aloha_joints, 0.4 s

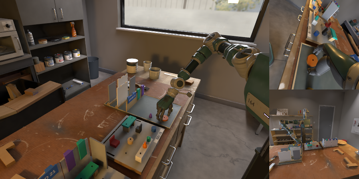R joints 48 95 -95 116 99 -13 -39, 331 -334 27, -1 0 -100, 76 65 0, 63, tips 15 7 124, 24 86 125, 6 86 125, -10 40 66, -21 39 59. Torso joints 802. Base. Camera 536 458 656, -2 -87 -49, -100 0 2
[0.835, 1.655, -1.655, 2.024, 1.736, -0.222, -0.681, 0.66, 0.015, 0.007, 0.124, 0.024, 0.086, 0.125, 0.006, 0.086, 0.125, -0.010, 0.040, 0.066, -0.021, 0.039, 0.059, 0.802, 0.000, 0.000, 0.000]

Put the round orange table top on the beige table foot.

[0.834, 1.654, -1.652, 2.025, 1.722, -0.226, -0.664, 0.58, 0.015, 0.013, 0.124, 0.024, 0.082, 0.125, 0.006, 0.082, 0.125, -0.010, 0.040, 0.066, -0.022, 0.039, 0.059, 0.802, 0.000, 0.000, 0.000]
